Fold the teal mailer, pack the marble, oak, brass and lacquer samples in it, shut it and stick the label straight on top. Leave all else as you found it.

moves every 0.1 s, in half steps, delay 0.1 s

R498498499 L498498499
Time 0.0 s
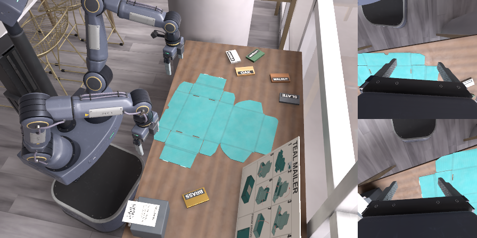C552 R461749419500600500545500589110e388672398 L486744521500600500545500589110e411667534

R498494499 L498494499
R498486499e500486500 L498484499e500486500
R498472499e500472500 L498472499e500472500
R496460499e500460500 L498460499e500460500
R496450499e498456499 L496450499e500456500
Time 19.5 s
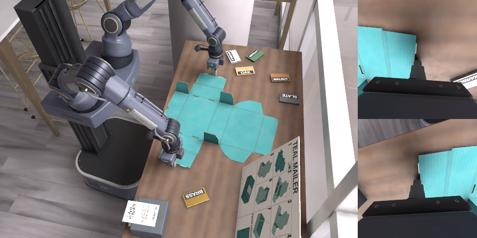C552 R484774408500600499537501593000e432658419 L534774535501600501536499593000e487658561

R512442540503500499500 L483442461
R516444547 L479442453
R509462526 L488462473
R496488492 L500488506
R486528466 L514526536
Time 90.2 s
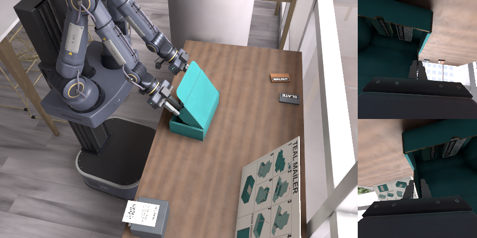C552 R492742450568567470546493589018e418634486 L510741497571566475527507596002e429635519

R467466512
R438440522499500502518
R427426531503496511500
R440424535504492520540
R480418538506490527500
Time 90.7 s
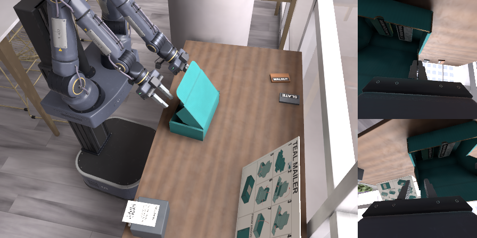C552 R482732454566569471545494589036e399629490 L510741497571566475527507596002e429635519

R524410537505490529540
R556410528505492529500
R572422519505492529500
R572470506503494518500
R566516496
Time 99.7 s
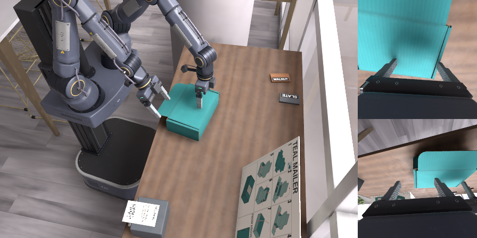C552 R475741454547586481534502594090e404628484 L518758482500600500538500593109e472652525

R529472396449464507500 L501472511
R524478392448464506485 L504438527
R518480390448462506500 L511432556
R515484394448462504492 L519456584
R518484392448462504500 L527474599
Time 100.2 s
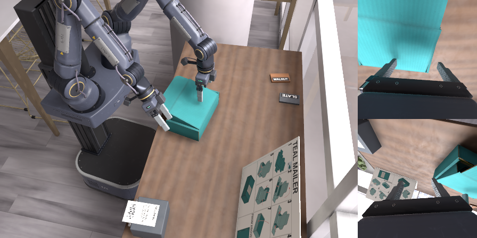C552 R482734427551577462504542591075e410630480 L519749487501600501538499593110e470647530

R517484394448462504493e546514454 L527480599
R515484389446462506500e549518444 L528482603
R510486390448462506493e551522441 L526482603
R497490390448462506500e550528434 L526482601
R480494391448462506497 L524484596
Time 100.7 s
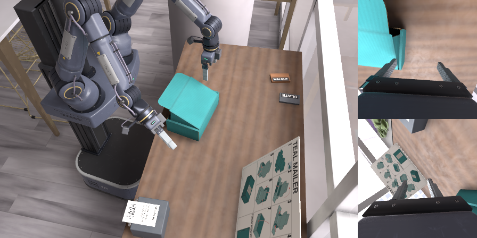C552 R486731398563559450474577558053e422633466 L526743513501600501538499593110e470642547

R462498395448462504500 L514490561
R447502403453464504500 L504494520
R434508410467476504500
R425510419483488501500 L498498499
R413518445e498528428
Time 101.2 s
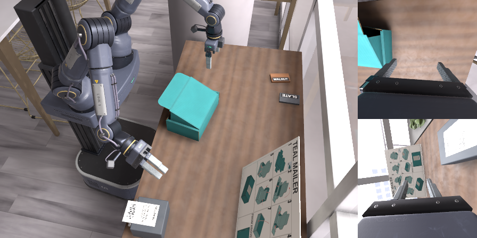C552 R477731372576541451459590511050e432642445 L530741526501600501538498593110e469640554

R401526468498498499500e495526436
R396530490e492526439
R391534499e490528434
R392536503e487536431
R403538500e487544429
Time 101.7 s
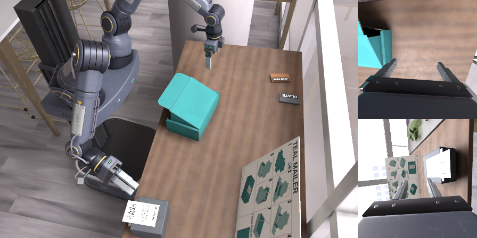C552 R451738364578540451458591507050e430649427 L530741526501600502537498593110e469640554

R436546490
R474550481
R495538484
R499520491
hold
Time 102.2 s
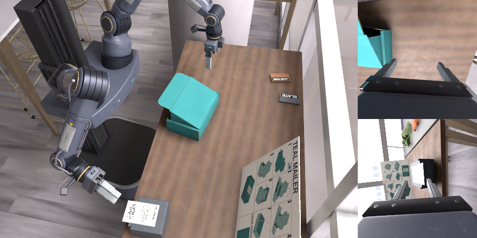C552 R438749361578540451459591508050e429661413 L530741526501600502537498593110e469640554

hold
hold
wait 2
R499498504
L499498502
hold
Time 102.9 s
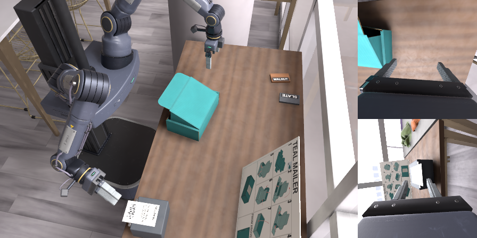C552 R438750360578540451458591508050e429662412 L530741526501600502537498593110e469640554

R499498502
L499500502
R503494505502504501500
R517482526515520505500 L497500491495500503500
R532466552529536509500 L492498480490500505500
R537458567534544511500e457372640 L491500476488500505500
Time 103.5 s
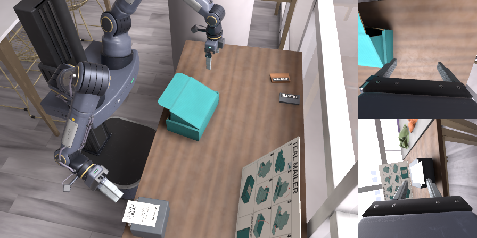C552 R439749362574543449458590514050e430658417 L530741525500600501538499593110e470641554

R534462570536546512500e411378627 L493500477488502505500
R529468572538546512500e392400608 L491498474488502505500
R525476579538544512500e414434596 L491498474488502505500
R520486588538544512507e463464604 L492500472488500505500
R518492596540548513500 L492500472488502505500
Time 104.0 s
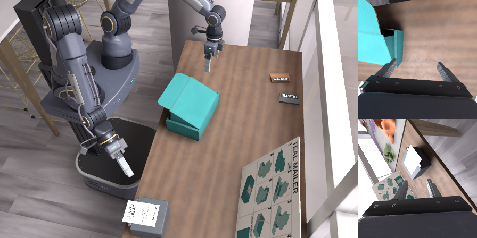C552 R448740382543570443466571561050e411631447 L528741517495599489538512592110e471642555

R513494597540548513512 L492500472487502506500
R511494598540548513500 L490500472487502506500
R509496597539548515513 L490500472486500504500
R507498597539548515500 L491498470486500504500
R506498592539548515506 L490498472487502506500
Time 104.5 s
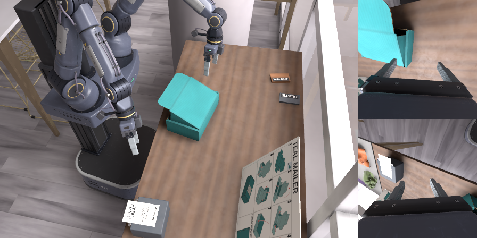C552 R452739408512591461493541591068e413630476 L526742510490597478538524589110e473643556

R506500592539550515500 L488498471487502506500
R506500592539550515506 L490500472488502505500
R506500592540550513500e527514507 L491500470488502505500
R507500588536542512505e523512507 L491498470488502505500
R510502587527532509500 L491498470486500506500
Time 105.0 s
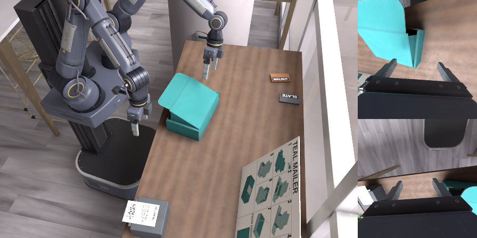C552 R454739433491599495532507594085e417633483 L524742502485593467538536585110e476645557

R512502586515518505505 L490500472488500505500
R514504586 L490500472488502505500
R515504583501502503500 L490500472491502503500
R517506579e492514550 L490502472
R519506578500500500500e493516548 L488504471
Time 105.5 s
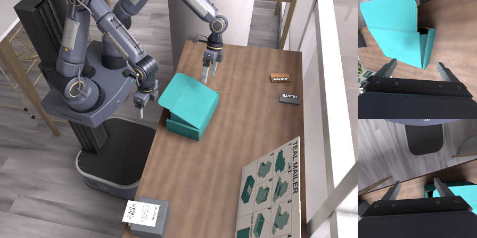C552 R458740456487599506543500590090e416635491 L522742495481589459537546581110e478648557

R520506576e493514542 L488508471
R525504573e497514537 L488510473
R527506565e504518533 L489512475
R532506557e510520528 L488514477
R533506546 L490516480
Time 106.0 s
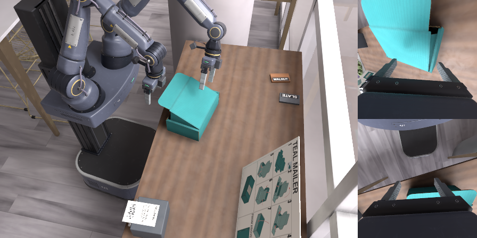C552 R465741475487599506543500590090e415639503 L520745488481589459538546581110e479649553

R528504532 L490514484
R517504518
R506500506 L495500496
hold
R498498499
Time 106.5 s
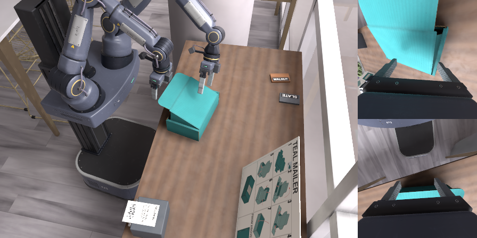C552 R470742481487599506543500590090e418642506 L518748485481589459537546581110e480650551

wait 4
R496500499
L497498497
R496500499
hold
hold
R501500496 L494516494
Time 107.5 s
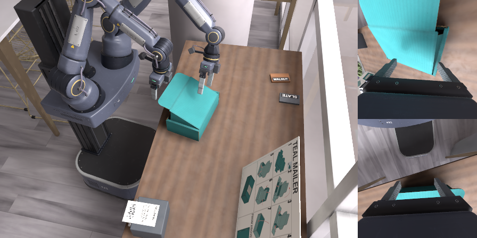C552 R470743481487599506543500590090e417642506 L518747485481589459537546581110e480650551

R504502493 L491530489
R507502492 L492528491
R508502494 L497514497
R511502493 L496512499
R513506492498500499500
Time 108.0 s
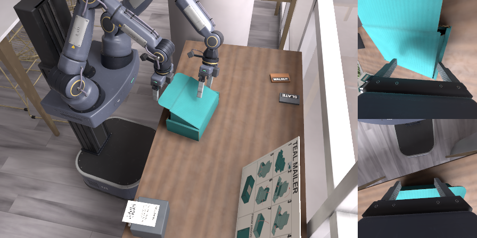C552 R472743480487599506543500590090e419643505 L517751483481589459538545581109e482652549

R510516495497500495500
R508528496495500488500
R510530495493500483500
R515528492491500482500
R520524492492500480500e496510518
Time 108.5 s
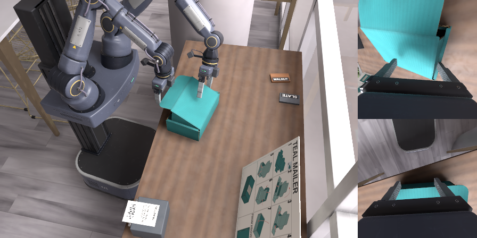C552 R474748479493600503543500591090e421644506 L517752483482590460538544581109e481652549

R522522490492500480500
R525518487492500480500
R530516486492500480500
R530514486491500482500
R528512486492502485500
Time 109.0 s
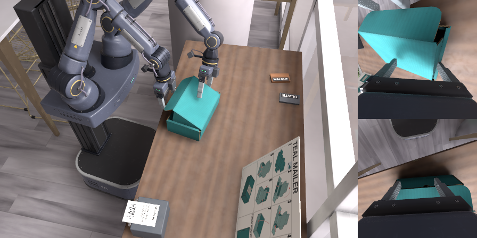C552 R480754476510599495542500591090e421646509 L517752483482590460538544581109e481652548

R527508488492502485500
R525506487494500486500
R523504488494500486500
R518504489
R513502494498500493500
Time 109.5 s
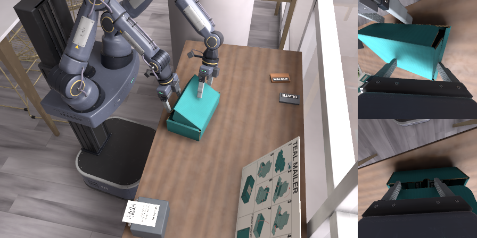C552 R485756473520597490542500591090e423648509 L517752483482590460538544581109e481652548

R508500496
hold
R501498498499502497500
hold
hold
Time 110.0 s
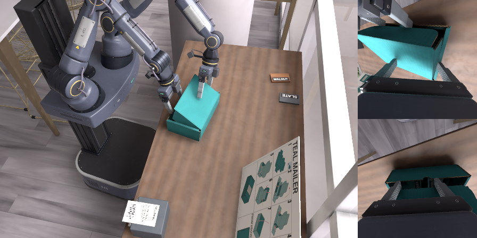C552 R487757473523597489542500591090e424648509 L517752483482590460538544581109e481652548

R501500496501500503500 L494512498504500499500
R500498494504500508493 L495514496509500497500
R499498489504500508500 L493516496513500494500
R499496485503500503486 L493520496515500492500
R497496482e506500494 L493522496520500492500
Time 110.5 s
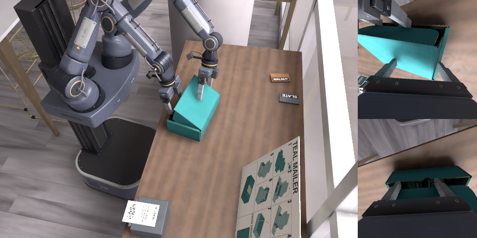C552 R487757472519598491541501591090e425649508 L517752483485593465539538584110e480651545

R495494482501502498480e504498495 L492522498521500492500
R493496481 L494520498520502492500
R491496482 L494516498517500493500
R483492488498502493500 L494514498514500494500
R471484491495500488500 L494514498512500495500
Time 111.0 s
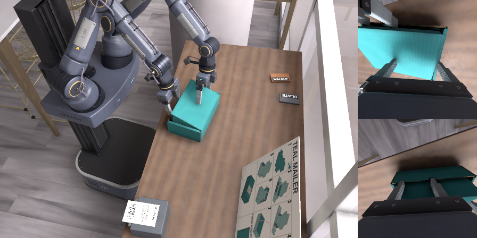C552 R485757467519598491542500591070e426647506 L517755482491598480541521589109e476650536

R454474487 L494514498512500495500
R442460477 L494516498514500494500
R443444461 L494518498517500493500
R448434446498500499500e442466479 L494518500517500493500
R453442430489490501500 L494518500517498493500
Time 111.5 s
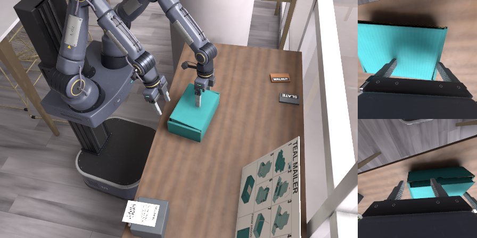C552 R473747461524597490541499591070e414638501 L517757482497600494542507590109e473651528

R454456420479478502497 L496518501514498494500
R455474410470468503500
R459488405465462504500 L497506501
R462498402463460503500 L501472511
R463500400463460503491 L505438525
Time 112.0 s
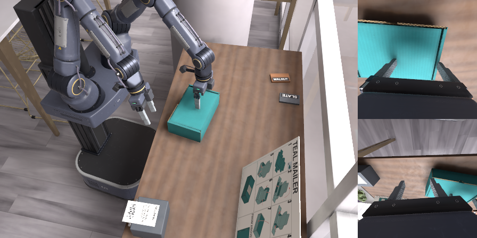C552 R462739439527593475518521596067e404631493 L517758482501600502542498591110e470652522

R460500401463460503500 L516432554
R460500403461460502495 L525454579
R460500401461460502500 L534472597
R462500402463460503497 L535480600
R460500401464460501500 L535482601
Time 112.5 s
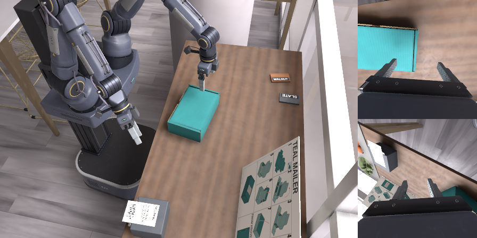C552 R453739413537583458483550585050e402626473 L523746499500600501542499591110e469644535

R460502403464462501500 L532482596
R460500401464462501500 L532482596503500499500
R465498407465464504500e482516412 L528484589
R465498407466464502500e511520432 L518488561
R464500409466464502500e539526439 L508494528
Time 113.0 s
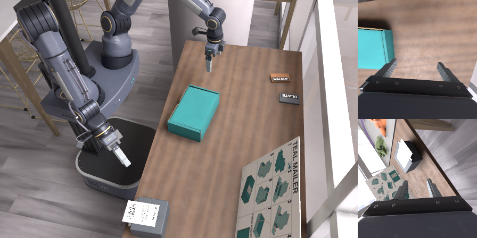C552 R443740388552569450458572555050e394627445 L531741524501600502542498591110e470641549

R462504408466462502500e553534433
R463506406465460504500e562546423
R481518416472466503500
R504534434479476502500
R516536457487486500500
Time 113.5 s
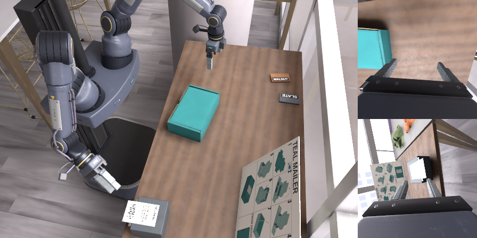C552 R437742365567556452444581517050e407637427 L532741525501600502542497591110e470641550

R510522476494494500500
R502506492496498499500
hold
hold
hold
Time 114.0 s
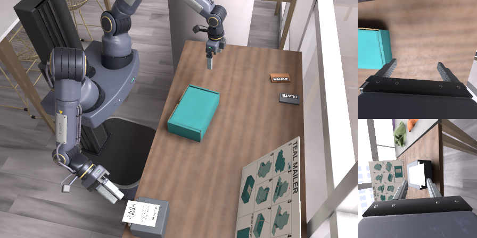C552 R439747360570554453444582510050e416646419 L532741525501600502542497591110e470641550

hold
hold
R499498502 L499500502
L501500504
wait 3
R518514489
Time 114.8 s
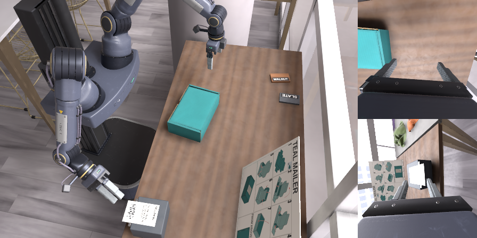C552 R439747360570554453444582510050e416646419 L532741525501600502542497591110e470641550

R535530476
R540534473499500502500
R530524478
R519514487
R511510493 L497498501
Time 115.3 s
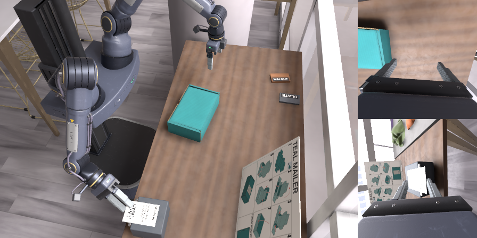C552 R447753354569554452443582510050e422652416 L532741525501600502542497591110e470641550

R505504497
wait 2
R499498502500500500460
R499498502500500500460
R497498501500500500460
R497498501
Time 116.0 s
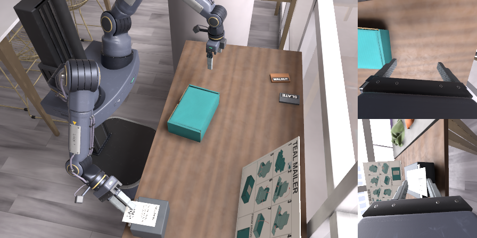C552 R448754354569554452443582510050e424654415 L532741525501600502542497591110e470641550

R499498502501500498460
R499498502501500498471
hold
hold
hold
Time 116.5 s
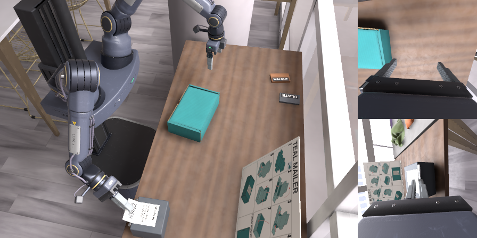C552 R448755354569554453444582511008e423654415 L532741525501600502542497591110e470641550

hold
R499496502
R499486502
R497472501
R495454503
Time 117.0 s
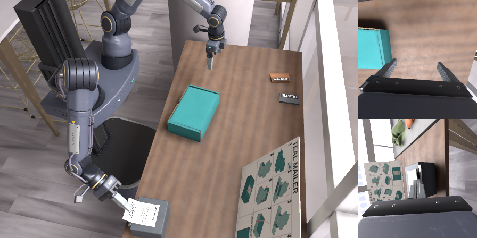C552 R448753353570554453444582511000e423653416 L532741525501600503542497591110e470641550

R491438503e470454534
R491428503
R491428503
R489430503
R493434508
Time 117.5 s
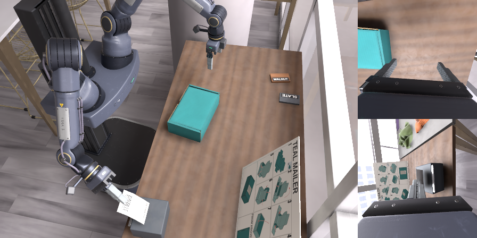C552 R446737354569554452444582511000e413641424 L532741525501600502542497591110e470641550

R512456540499502502500
R535484574499504502500
R546500592499504502500
R549502597499506502500e500480552
R547500597e516484560
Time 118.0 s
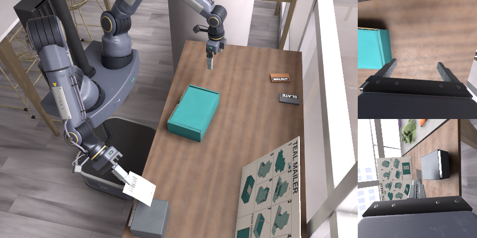C552 R453730369567555450443581512000e401631436 L532741525501600503542497591110e470641550

R547500597501504503500e532488569
R546500592501506503500e542492579
R546500592e550498592
R547500595500504500500e552506605
R547500591500506500500e546512613
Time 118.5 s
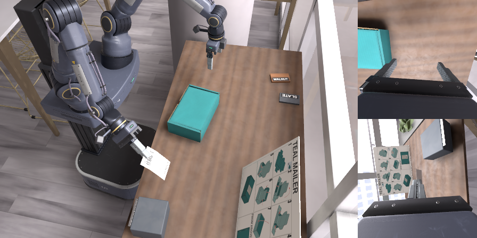C552 R464730391564556448442580515000e409629455 L532741525501600502542497591110e470641550

R547500595501506503500e537518625
R547500595501504503500e526526630
R547500595499504502500e515534631
R547500591500506500500
R548500593502506501500
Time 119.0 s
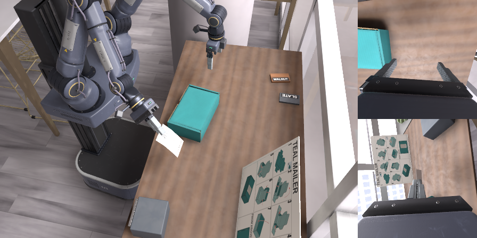C552 R478731418560557445441579518000e417634488 L532741525501600502542497591110e470641550

R547500595501504503500
R545500590501504503500
R547500591501504503500
R545502590501504503500
R545502590499504502500
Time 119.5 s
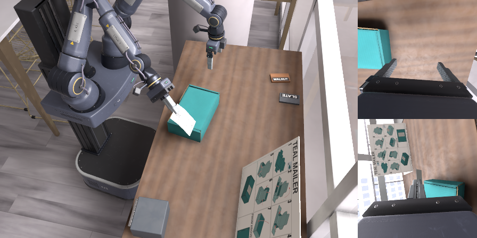C552 R491731442557559443441578522000e413649518 L532741525501600502542498591110e470641550

R546500592500506500500
R547500591502506501500
R542500585501504503500
R537500575501504503500e496554532
R525500552
